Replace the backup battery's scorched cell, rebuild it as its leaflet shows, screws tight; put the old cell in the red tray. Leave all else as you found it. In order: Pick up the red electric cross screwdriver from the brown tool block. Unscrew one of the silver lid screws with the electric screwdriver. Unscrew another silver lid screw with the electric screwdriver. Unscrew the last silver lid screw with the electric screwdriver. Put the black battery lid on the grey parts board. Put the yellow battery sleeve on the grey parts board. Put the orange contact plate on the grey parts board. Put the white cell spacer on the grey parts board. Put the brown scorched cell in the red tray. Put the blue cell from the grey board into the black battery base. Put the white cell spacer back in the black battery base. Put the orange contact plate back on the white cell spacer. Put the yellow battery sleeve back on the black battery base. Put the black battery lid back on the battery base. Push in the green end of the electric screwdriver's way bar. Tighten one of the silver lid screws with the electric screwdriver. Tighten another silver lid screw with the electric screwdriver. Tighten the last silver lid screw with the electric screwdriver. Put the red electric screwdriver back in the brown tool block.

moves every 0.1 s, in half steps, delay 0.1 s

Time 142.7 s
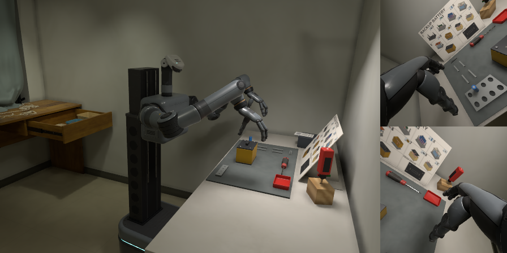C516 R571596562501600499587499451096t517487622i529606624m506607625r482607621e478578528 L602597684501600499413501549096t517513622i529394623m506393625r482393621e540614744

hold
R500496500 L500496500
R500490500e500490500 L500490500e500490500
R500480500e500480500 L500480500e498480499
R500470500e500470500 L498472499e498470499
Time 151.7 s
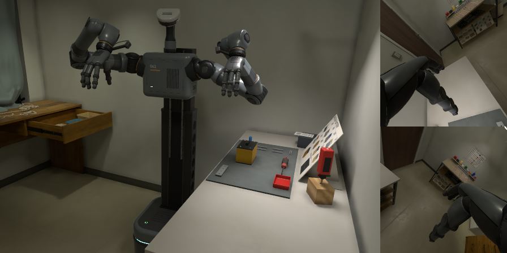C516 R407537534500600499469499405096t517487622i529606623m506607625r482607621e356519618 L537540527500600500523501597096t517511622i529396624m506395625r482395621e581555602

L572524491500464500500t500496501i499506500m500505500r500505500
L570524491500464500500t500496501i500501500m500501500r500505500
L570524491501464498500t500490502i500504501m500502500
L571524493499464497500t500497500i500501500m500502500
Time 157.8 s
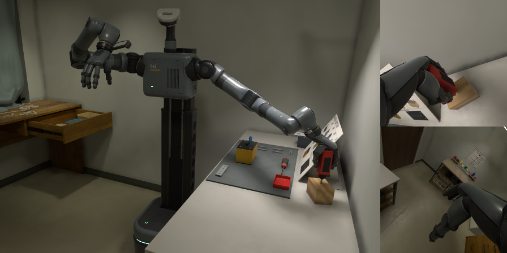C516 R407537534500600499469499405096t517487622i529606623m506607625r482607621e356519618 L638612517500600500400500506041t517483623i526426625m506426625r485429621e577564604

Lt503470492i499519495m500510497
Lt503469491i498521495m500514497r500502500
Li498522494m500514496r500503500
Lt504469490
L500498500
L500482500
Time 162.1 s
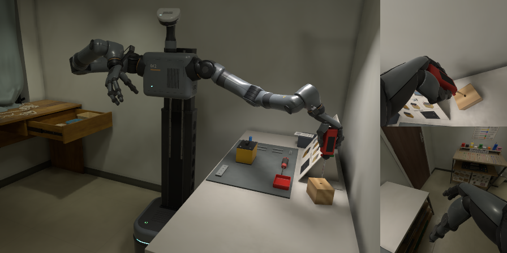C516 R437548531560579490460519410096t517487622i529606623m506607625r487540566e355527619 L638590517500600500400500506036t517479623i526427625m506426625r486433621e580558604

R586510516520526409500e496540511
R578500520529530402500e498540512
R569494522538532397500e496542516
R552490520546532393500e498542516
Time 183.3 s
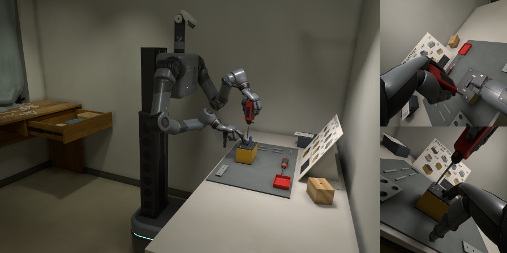C516 R563629623534593486586463464096t517487622i529601625m506606624r487540566e461589576 L583585629501600500430501571036t516479623i526427625m506426625r486433621e545590718

L559502476499502497500
L536500484
R493528502 L513498494
Rm500482503 L503498499
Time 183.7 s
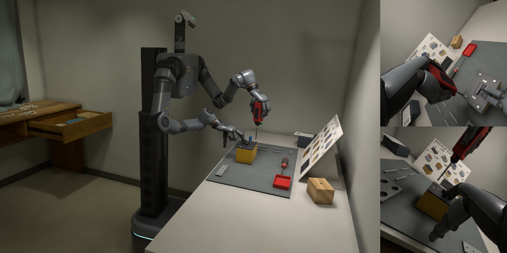C516 R563629623534593486586464464096t517487622i529601625m506606625r487540566e461589576 L592585625501600500431501572036t516479623i526427625m506426625r486433621e550586715

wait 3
Rm500482502
hold
L505502498
hold
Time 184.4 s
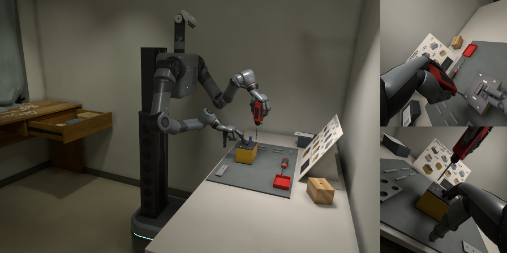C516 R562629623534593486586464464096t517487622i529601625m506606625r487540566e461589576 L592585625502600500431502572036t516479623i526427625m506426625r486433621e550586715

R496528500
Rm500483502
hold
R496526500
L498502499
L494504500
Rm500484502 L491504501
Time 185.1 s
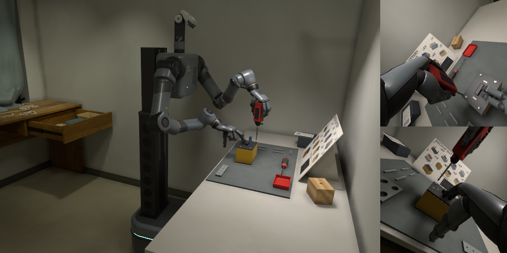C516 R563629623534593486586464464096t517487622i529601625m506606625r487540566e461589576 L593585625502600500431502572036t516479623i526427625m506426625r486433621e550586715

L493506502
L497508501
Rm500485501 L500510500
L501512498
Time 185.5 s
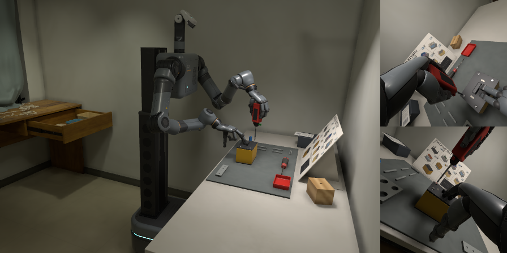C516 R563629623533593486586464464096t517487622i529600625m506606625r487540566e461589576 L591587626502600500431502572036t516479623i526427625m506426625r486433621e548587716

L503512499
L503512499
Rm500486502 L503498499
hold
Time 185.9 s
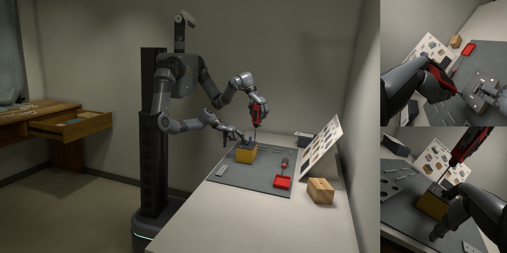C516 R563629623533593486586464464096t517487622i529601625m506606624r487540566e461589576 L591588625502600499431502572036t515479623i526428625m506426625r486433621e548588716

L503500499
hold
hold
hold
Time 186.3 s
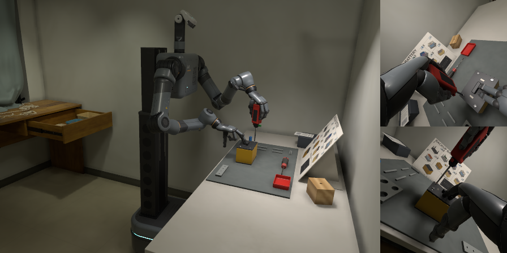C516 R563629623533593486586464464096t517487622i529601625m506606624r487540566e461589576 L591588626502600500431502572036t515479623i526427625m506426625r486433621e548588716

Rm500487502 L503504499
L503516499
L503524499
L504524501
R496526500
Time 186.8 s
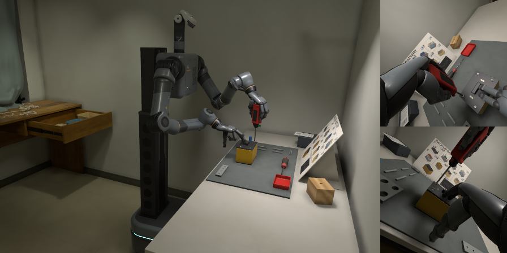C516 R562629623533593486586464464096t517487622i529601624m506607625r487540566e461589576 L590589625503600499431503572036t515479623i526428625m506426625r486433621e547588716

hold
R496528500
hold
hold
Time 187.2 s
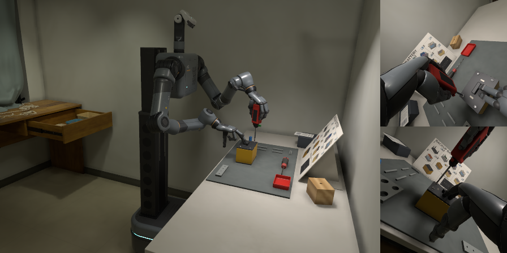C516 R562629623533593486586464464096t517487622i529601624m506607625r487540566e461589576 L590588625503600499431503572036t515479623i526428625m506426625r486433621e548588716

hold
L504524500
hold
L504522501
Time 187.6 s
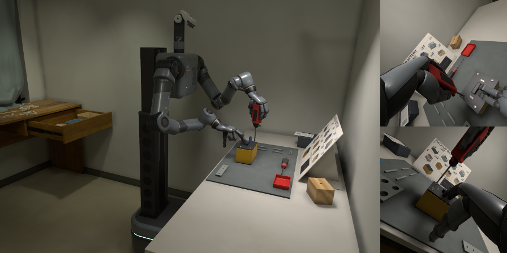C516 R562629624534593486586464464096t517487622i529602624m506607624r487540566e461589576 L590588625503600499431503572036t515479623i526428625m506426625r486433621e548588716

hold
hold
hold
L506524500
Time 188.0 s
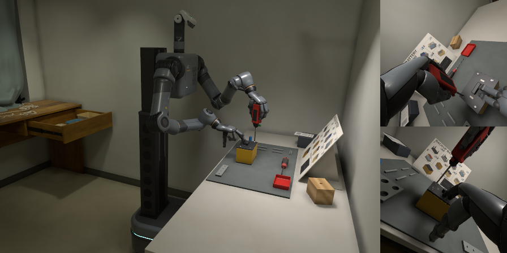C516 R562629624534593486586464464096t517487622i529602624m506607624r487540566e461589576 L590588625503600499431503572036t515479623i526428625m506426625r486433621e548588716

hold
hold
L504522501
hold
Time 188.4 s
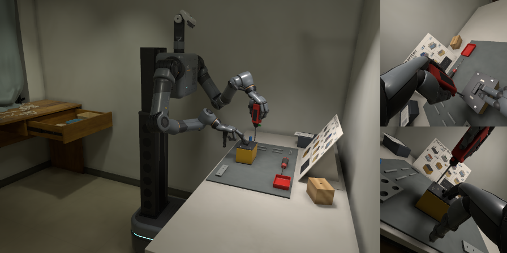C516 R562629624533593486586464464096t517487622i529602624m506607624r487540566e461589576 L590588625503600499431503572036t515479623i526428625m506426625r486433621e548588716

hold
hold
hold
hold
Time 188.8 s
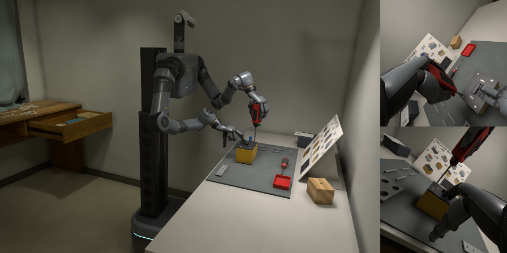C516 R562629624533593486586464464096t517487622i529602624m506607624r487540566e461589576 L590588625503600499431503572036t515479623i526428625m506426625r486433621e548588716

hold
L506500500
L504482495
L492482465e518484475
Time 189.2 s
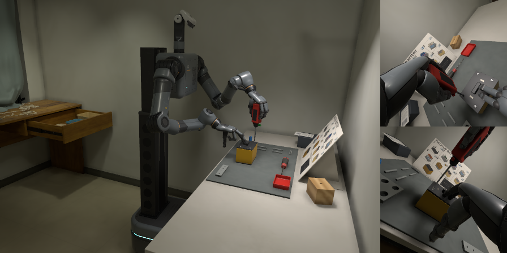C516 R562629624534593486586464464096t517487622i529602624m506607624r487540566e461589576 L590587626502600500431502572036t515479623i526428625m506426625r486433621e548588716

L476490435500502500500e530472467
Rm500486503 L473498421e530468460
L472500418500502500500e533462459
R496526500 L471500420e539454461
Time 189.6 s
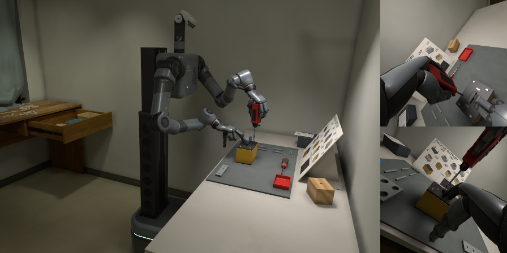C516 R562629623534593486586464464096t517487622i529601624m506607624r487540566e461589576 L586585614502600500431501573036t515479623i526428625m506426625r486433621e553582709

L474500428e538452463
Rm500486502 L488500454e525466480
L498500482e516480498
L503500499
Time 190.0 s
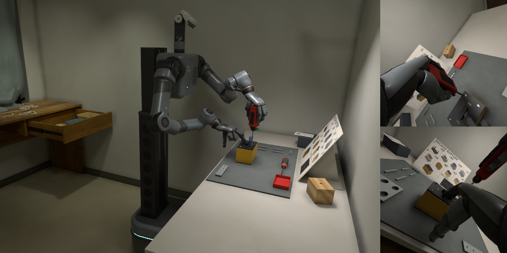C516 R562629623534593486586464464096t517487622i529601624m506607625r487540566e461589576 L581586599502600500432501573036t515479623i526428625m506426625r486433621e561573701

hold
hold
hold
L500502500
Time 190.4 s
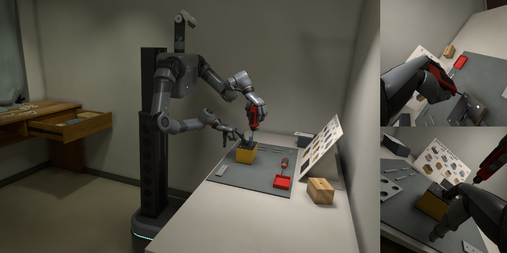C516 R562629623533593486586464464096t517487622i529601624m506607625r487540566e461589576 L581586599502600500432501573036t515479623i526428625m506426625r486433621e562572701

L496504499
Rm500487502 L494506500
L496508500
L500510500
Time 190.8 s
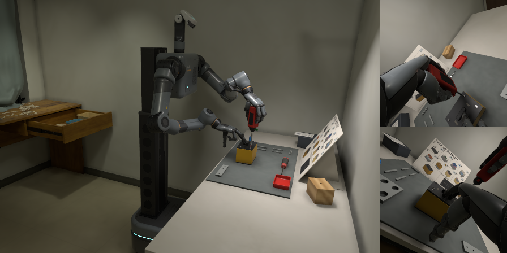C516 R562629624533593486586464464096t517487622i529601624m506607625r487540566e461589576 L579587599502600500432501573036t515479623i526428625m506426625r486433621e561573702

L503510499t504467489
L503510499
L503510499
L503500499
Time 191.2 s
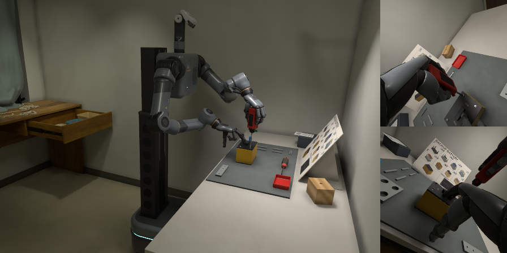C516 R562629624533593486586464464096t517487622i529601624m506607625r487540566e461589576 L579588599502600500432501573036t515479623i526428625m506426625r486433621e561574702

hold
L504500500
hold
hold
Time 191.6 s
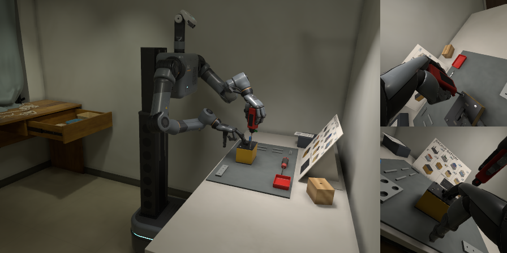C516 R562629624533593486586464464096t517487622i529601624m506607625r487540566e461589576 L579588599501600500432501573036t514479623i526428625m506426625r486433621e561574702

hold
L503506499
L503518499
L502524501
Rm500487501
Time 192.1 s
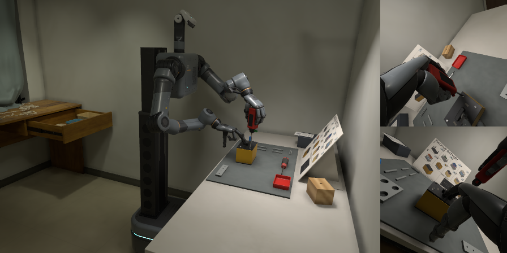C516 R562629624533593486586464464096t517487622i529601624m506607625r487540566e461589576 L579588599502600499432502573036t514479623i526428625m506426625r486433621e560574702

hold
hold
R496528499
Rm500487502
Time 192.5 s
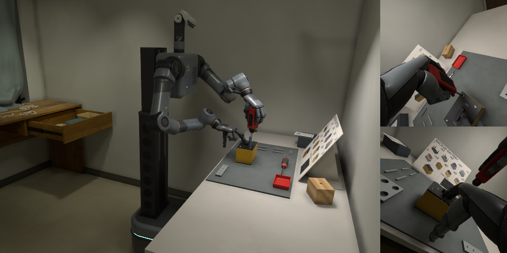C516 R562629624533593486586464464096t517487622i529602624m506607624r487540566e461589576 L579588599502600499432502573036t513479623i526428625m506426625r486433621e560574702

hold
hold
hold
hold
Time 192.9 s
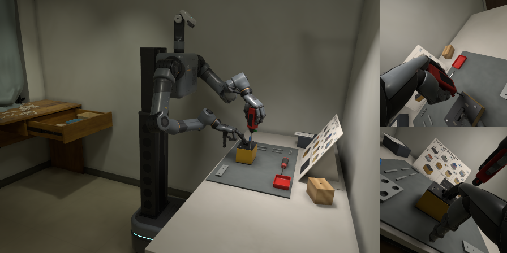C516 R562629624534593487586464464096t517487622i529602624m506607624r487540566e461589576 L579588599502600499432502573036t513479623i526428625m506426625r486433621e560574702

hold
L504524500
hold
Rm500486503
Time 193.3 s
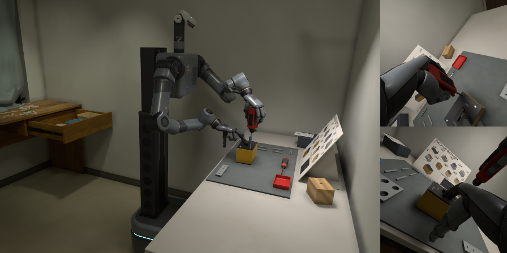C516 R562629624534593487586464464096t517487622i529602624m506608624r487540566e461589576 L579588599502600499432502573036t513479623i526428625m506426625r486433621e560574702

hold
hold
hold
hold
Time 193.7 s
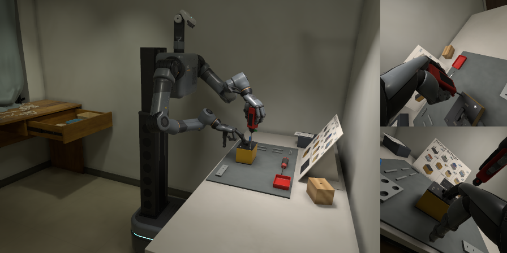C516 R562629624534593486586464464096t517487622i529602624m506608625r487540566e461589576 L579588599502600499432502573036t513479623i526428625m506426625r486433621e560574702

hold
Rm500485502 L506524500
hold
hold
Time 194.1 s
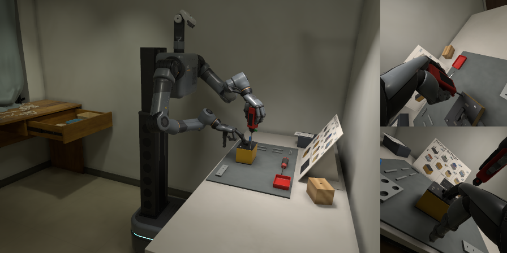C516 R562629624534593486586464464096t517487622i529602624m506608625r487540566e461589576 L579588599502600499432502573036t513479623i526428625m506426625r486433621e560574702

hold
hold
hold
hold
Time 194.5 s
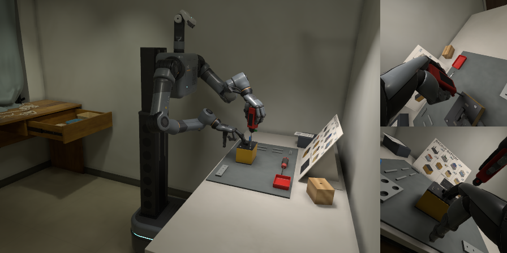C516 R562629624534593486586464464096t517487622i529602624m506607625r487540566e461589576 L579588599502600499432502573036t513479623i526428625m506426625r486433621e560574702

hold
hold
Rm500485502
hold
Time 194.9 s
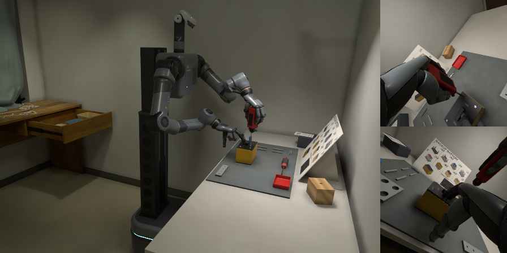C516 R562629624534593486586464464096t517487622i529602624m506607625r487540566e461589576 L579588599502600499432502573036t513479623i526428625m506426625r486433621e560574702

hold
hold
hold
hold
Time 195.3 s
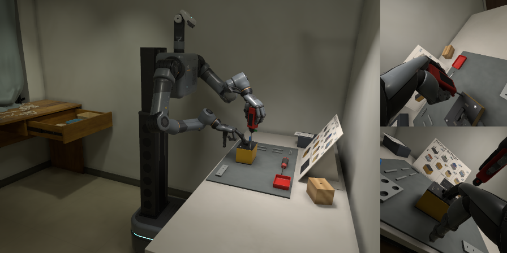C516 R562629624534593486586464464096t517487622i529602624m506607625r487540566e461589576 L579588599502600499432502573036t513479623i526428625m506426625r486433621e560574702

L504500501
Rm500484502 L501482503
L484480509
R496528500 L460490519
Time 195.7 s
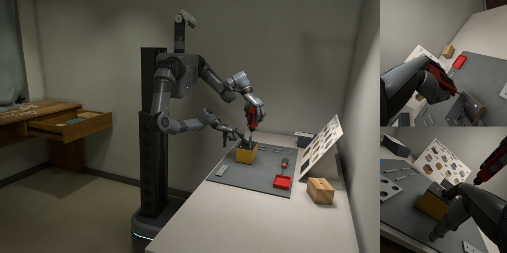C516 R562629623534593486586464464096t517487622i529601625m506606624r487540566e461589576 L578586599502600500432501573036t514479623i526428625m506426625r486433621e561573702

Rm500486502 L452500524498498499500
R496526500 L455502523
L473500513
hold
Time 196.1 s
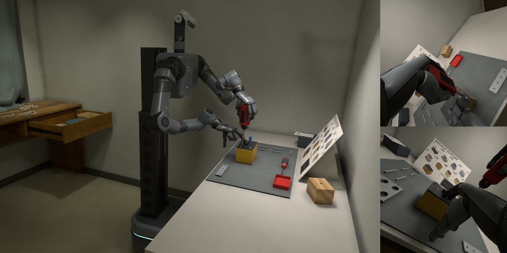C516 R562629623534593486586464464096t517487622i529601625m506606624r487540566e461589576 L568585605502600499431502572036t514479623i526428625m506426625r486433621e558577705

L501500498
Rm500486502
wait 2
Rm500487502 L500500500
L496504499
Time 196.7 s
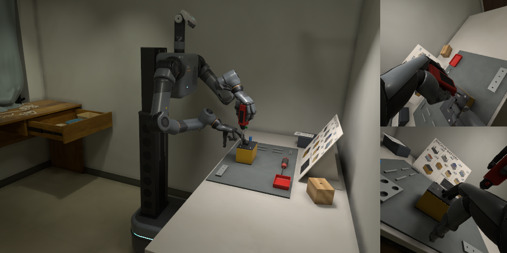C516 R562629623533593486586464464096t517487622i529601625m506606624r487540566e461589576 L568585605502600499431502572036t514479623i526428625m506426625r486433621e558577705

L494506500
L496508500
L500510500
L503512499
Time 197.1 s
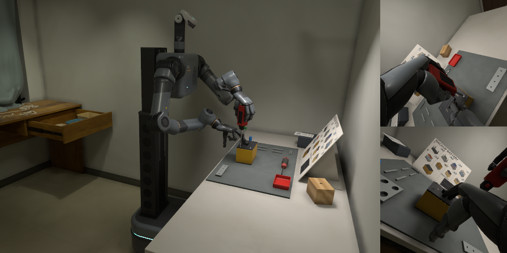C516 R562629623533593487586464464096t517487622i529601625m506606624r487540566e461589576 L566587605502600499431502573036t514479623i526428625m506426625r486433621e557578705

L503512499
L503510499
Rm500488502 L503500499
hold
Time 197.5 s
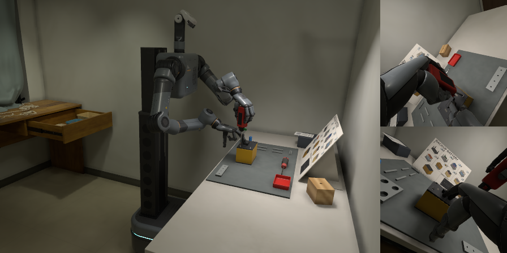C516 R562629624533593486586464464096t517487622i529601625m506607624r487540566e461589576 L566588605502600499431502573036t513479623i526428625m506426625r486433621e557578706

L503500499
hold
hold
hold
L503502499
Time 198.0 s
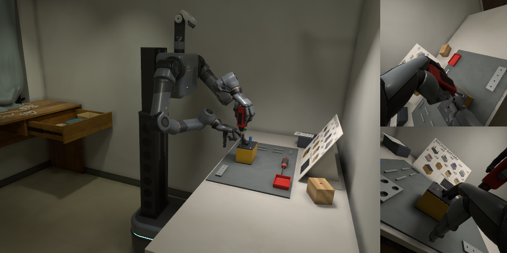C516 R562629624533593486586464464096t517487622i529601625m506607624r487540566e461589576 L566588605502600499431502572036t513479623i526428625m506426625r486433621e557578705

Rm500488503 L503514499
L503522499
L504522501502500501500
Rm500488502
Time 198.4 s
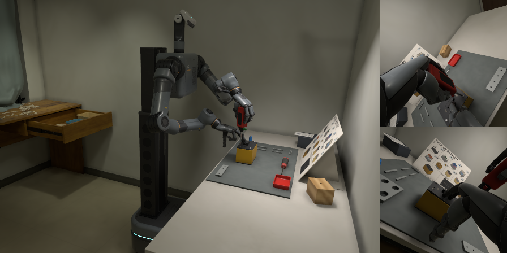C516 R562629624533593486586464464096t517487622i529601624m506607625r487540566e461589576 L566588604503600498431503573036t513479623i526428625m506426625r486433621e557579706

hold
hold
hold
L504522500
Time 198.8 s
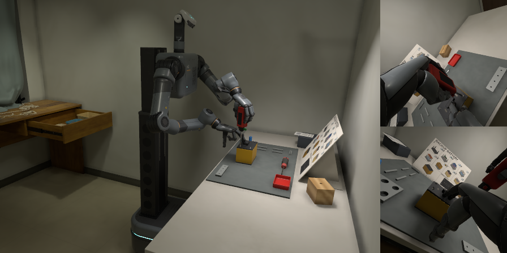C516 R562629624533593486586464464096t517487622i529601624m506607625r487540566e461589576 L566588604503600498431503573036t513479623i526428625m506426625r486433621e557579706

hold
hold
hold
Rm500487501 L506522500
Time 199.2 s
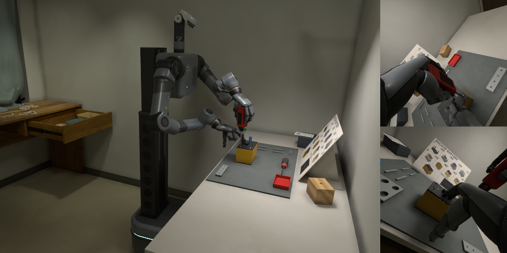C516 R562629624533593486586464464096t517487622i529601624m506607625r487540566e461589576 L566588604503600498431503573036t513479623i526428625m506426625r486433621e557579705

hold
L506522500
hold
hold
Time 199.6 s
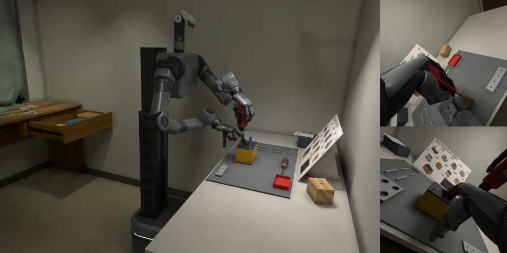C516 R562629624533593486586464464096t517487622i529601624m506607624r487540566e461589576 L566588604503600498431503573036t513479623i526428625m506426625r486433621e557578705

hold
hold
hold
L504522501
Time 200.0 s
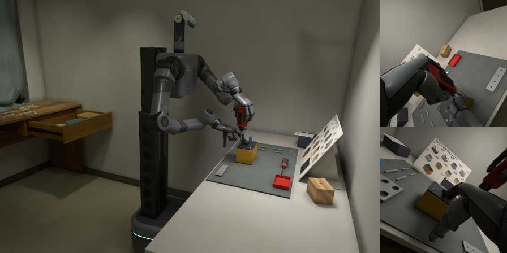C516 R562629624533593487586464464096t517487622i529601624m506607624r487540566e461589576 L566588604503600498431503573036t513479623i526428625m506426625r486433621e557578705

hold
L506522500
hold
hold
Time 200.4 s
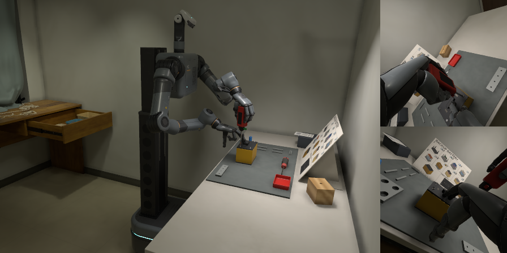C516 R562629624533593487586464464096t517487622i529601624m506607624r487540566e461589576 L566588604503600498431503573036t513479623i526428625m506426625r486433621e557578705

hold
hold
hold
hold
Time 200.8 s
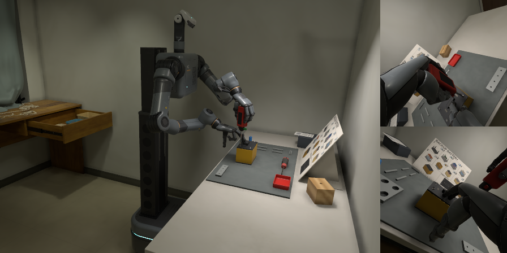C516 R562629624533593487586464464096t517487622i529601624m506607624r487540566e461589576 L566588604503600499431503573036t513479623i526428625m506426625r486433621e557578705

Rm500487502
hold
R496528499
hold
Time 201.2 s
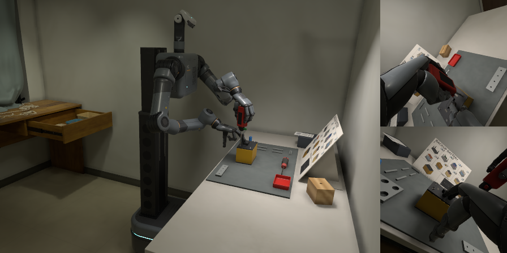C516 R562629624533593487586464464096t517487622i529601624m506607624r487540566e461589576 L566588604503600499431503573036t513479623i526428625m506426625r486433621e557578705

hold
R498520499t500503501i499488503m500490501 L504502500
R498512499t500508502i499488501m500489500 L509480499
R498504499t500512501i499487500m500487500 L527458496500498500500e519476490
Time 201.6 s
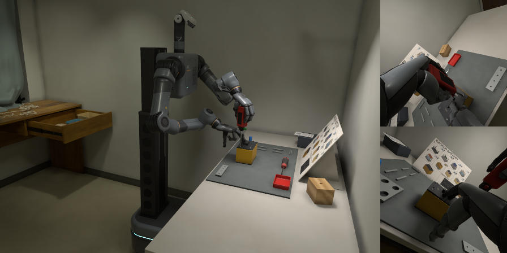C516 R562629624533594487586465464096t517488622i529601625m506606624r487540566e461589576 L566587605502600500431502573036t513479623i526428625m506426625r486433621e557578705

R497498501t500511501m500487501 L547446495498496499500e539454494
R497494501t500511500i499488500m500486501 L572464496498492499500e539456500
R500490500t500512500i499487500m500487500 L590486501500490500500e524472505
R503486499t500512500i499487500m500488500 L584498526500492500500e514490529
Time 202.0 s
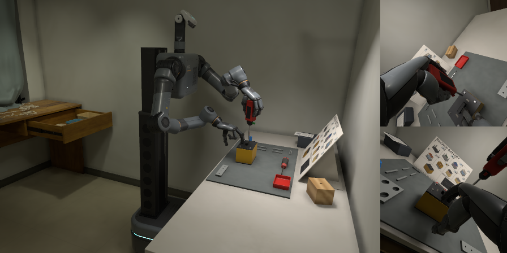C516 R562627624530595488587468464071t517503624i527588625m506593625r487540566e461589576 L579579604502600499428502569036t513479623i526428625m506426625r486433621e563571704

R508484497502500505500t500511500i499488500m500488500 L569500559498494499500
R516478491504502512500t500510500i500495500m500488500 L554500583498494499500
R524472488508500518500t500509500i500495500m500488500 L545498593500494500500
R529474486509500521500t500501500m500499500 L538498594500494500500
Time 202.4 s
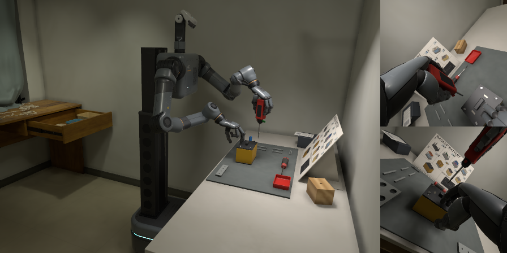C516 R565623622523597490589475462043t517516624i526575625m506578625r487540566e463589576 L593579617502600498425503566036t513479623i526428625m506426625r486433621e565571714

R533476483508500523500t501512498i499490499m500495499r500500498 L535500591500492500500
R533478483508500523500t500502500i500499500m500498500r500500501 L532500594503484499500
R535478481509500521500t500508499i500497500m500494499r500500499 L527502596503476499500
R548486476507500516500t499497501i500503501m500499501r500500501e555492496 L524502597500472500500e478504567
